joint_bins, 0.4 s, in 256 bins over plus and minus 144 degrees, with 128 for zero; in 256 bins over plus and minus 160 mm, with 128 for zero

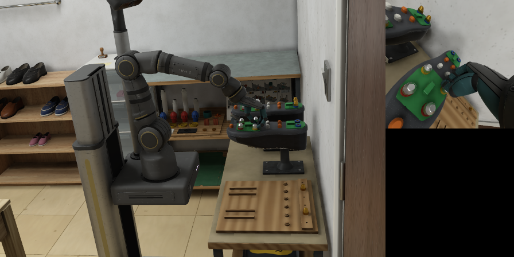R joints 7 -19 3 124 9 38 -13, 423 5 188, 0 0 -100, 100 7 0, 0, tips 24 40 100, 19 47 104, 4 49 104. Torso joints 405. Base. Camera 515 -1448 790, -19 90 -38, 98 17 -11

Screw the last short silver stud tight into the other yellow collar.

125 128 124 128 132 129 119 39 126 112 133 130 135 130 128 139 132 128 128 128 128
